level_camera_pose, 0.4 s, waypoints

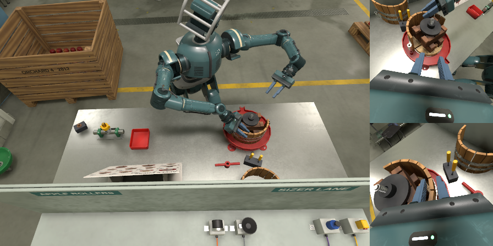R 282 957 551, 72 59 -36, -46 3 -89, 25. L 443 882 761, -60 62 -51, -65 0 76, 34. Base. Camera 1116, -4 84 55, 100 5 0
R571739388572559464454503411025 L611721440440562449435500576034 B500500500

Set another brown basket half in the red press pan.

R565728388572559464454502411034
